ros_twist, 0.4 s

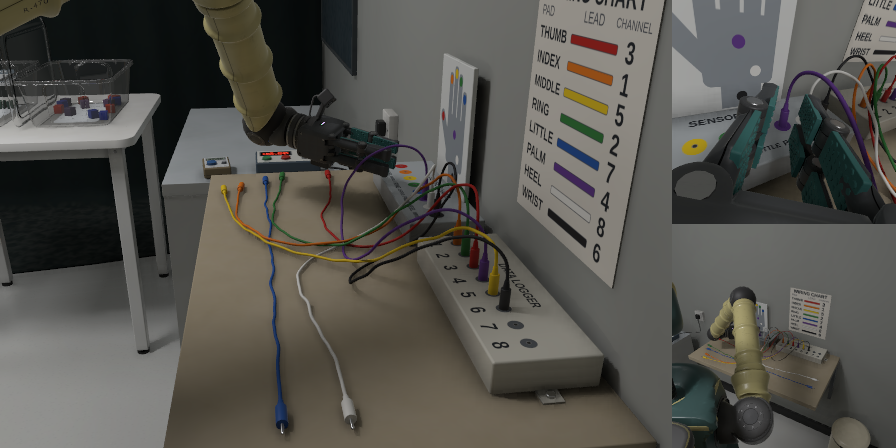R 905 -85 903, 51 -84 -16, -86 -50 -13, 23. Base. Camera 242 -920 1219, 52 76 -38, 83 -56 0

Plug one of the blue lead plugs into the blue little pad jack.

twist: {linear: {x: -0.048, y: 0.115, z: -0.004}, angular: {x: 0.70, y: 0.00, z: -0.17}}
gripper: {position: 0.023}
cmd_vel: {linear: {x: 0.000, y: 0.000}, angular: {z: 0.000}}
